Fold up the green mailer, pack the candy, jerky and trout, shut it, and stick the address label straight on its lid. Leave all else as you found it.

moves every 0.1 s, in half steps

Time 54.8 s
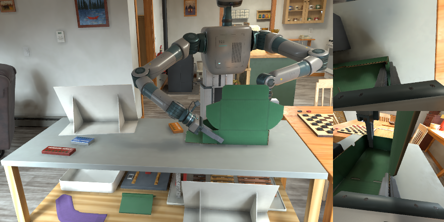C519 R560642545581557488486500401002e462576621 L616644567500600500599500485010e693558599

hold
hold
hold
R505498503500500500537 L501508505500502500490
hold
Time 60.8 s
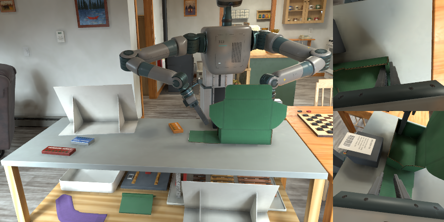C519 R546632582552585492499491400026e445554635 L622645569500600500599500485009e697559601

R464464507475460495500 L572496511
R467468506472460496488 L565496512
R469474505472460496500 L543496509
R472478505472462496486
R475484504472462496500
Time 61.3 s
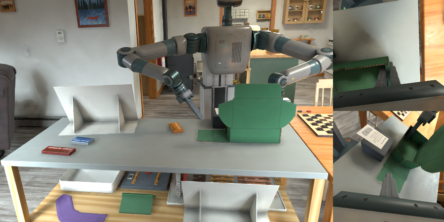C519 R539626583557582492526472407000e440551644 L631645570500600500599500485009e706558605

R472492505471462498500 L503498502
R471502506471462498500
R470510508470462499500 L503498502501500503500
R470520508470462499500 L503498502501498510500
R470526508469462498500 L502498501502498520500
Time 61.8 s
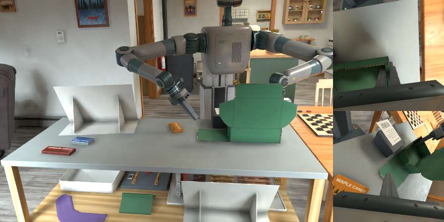C519 R533628584561579491548454425000e438550650 L632645570498600501599502485010e707558606

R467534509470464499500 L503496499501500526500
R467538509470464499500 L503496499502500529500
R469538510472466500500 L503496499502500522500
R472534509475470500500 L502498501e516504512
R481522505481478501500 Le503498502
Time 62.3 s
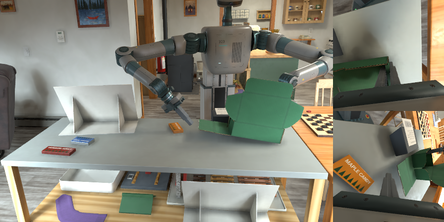C519 R527636585564576491563441449000e436551654 L632645570484599502597517485009e715561611

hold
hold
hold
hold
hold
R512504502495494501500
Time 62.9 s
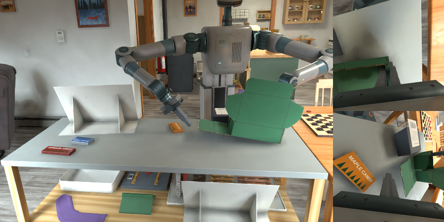C519 R526637585564576491565440453000e436551654 L632645570484599502598517485009e715560611

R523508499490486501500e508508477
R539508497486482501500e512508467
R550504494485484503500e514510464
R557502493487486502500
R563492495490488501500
